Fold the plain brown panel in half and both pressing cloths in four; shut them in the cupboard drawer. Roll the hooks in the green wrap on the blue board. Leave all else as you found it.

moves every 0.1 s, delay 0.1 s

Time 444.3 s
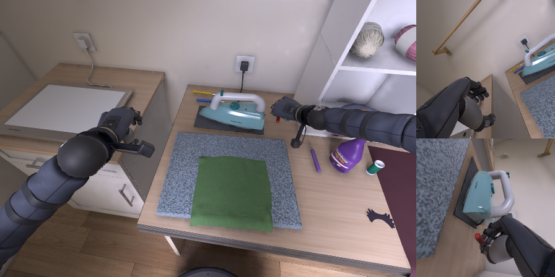C550 R572635393526576560417486554004t515540622i522562625m504557624r487557621l473559609e609559293 L447600341499591543500543409039t515480624i521426625m504426625r487425622l472423610e387604258 E500550

R492484464t502512496i499486496m500498500r500498500l500498500e518477484
R491485464500501500500e516482484
R487488465500506500500t502513495i498485495
R482493465499512500500
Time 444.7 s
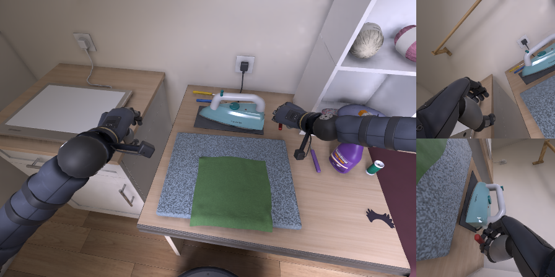C550 R569629378527576560418486556003t515541623i522562626m504555624r487555621l473557609e617551286 L447600341499591543500543409039t515480624i521426625m504426625r487425622l472423610e387604258 E500550

R479494466499515500500t503514495i498485495m500499500r500499500l500499500
R478495466500516500500
R479494466500516500500e493501509
R481494468500515499500
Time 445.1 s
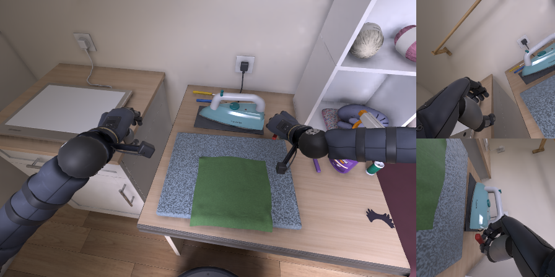C550 R560626363539576552432485572003t515541623i521562626m504555624r487554621l473556609e618550285 L447600341499591543500543409039t515480624i521426625m504426625r487425622l472423610e387604258 E500550

R489496481500509499500t503515494i499483494r500499500l500499500
R496499494
R500500500
hold
